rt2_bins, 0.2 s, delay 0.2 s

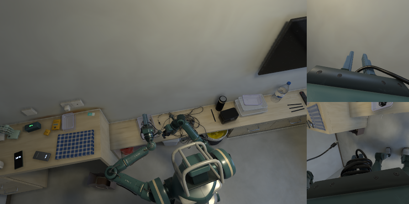R 435 4 514, 3 63 -77, 1 -77 -63, 9. L 533 98 748, 92 -20 34, 25 -35 -90, 26. Base. Camera -92 217 1998, 48 -15 -86, -40 -91 -7

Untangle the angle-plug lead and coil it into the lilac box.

0 86 138 167 159 169 151 255 128 126 127 110 133 107 195 128 128 128
